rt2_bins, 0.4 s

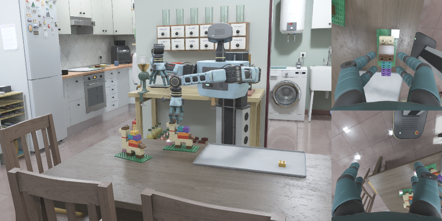R 292 -320 334, 0 0 -100, 0 100 0, 112, tips 19 -66 131, 19 66 131, -19 66 131, -19 -66 131. L 496 -2 167, 2 -1 -100, -92 -40 -1, 45, tips 18 30 131, 19 -31 131, -19 -30 131, -19 29 131. Camera 1879 1183 609, -72 -66 -21, -67 74 -2

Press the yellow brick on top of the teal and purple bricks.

0 128 128 128 128 128 128 0 128 128 128 128 128 128 128 128 128 128 128 128 123 159 154 128 128 143 153 128 128 128 128 128 128 128 128 128 128 128 128
